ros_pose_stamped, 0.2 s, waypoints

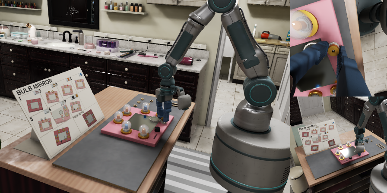R 372 194 61, -8 1 -100, -99 14 8, 25. Base. Camera -321 1061 609, 65 -67 -37, -70 -71 6
pose: {position: {x: 0.3716, y: 0.1936, z: 0.0611}, orientation: {x: 0.655, y: -0.755, z: -0.029, w: 0.027}}
gripper: {position: 0.0248}
base: {forward: 0.0000, left: 0.0000, turn_left: 0.000}

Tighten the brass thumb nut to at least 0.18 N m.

pose: {position: {x: 0.3735, y: 0.1985, z: 0.0606}, orientation: {x: 0.441, y: -0.897, z: -0.032, w: 0.016}}
gripper: {position: 0.0151}
base: {forward: 0.0000, left: 0.0001, turn_left: 0.000}
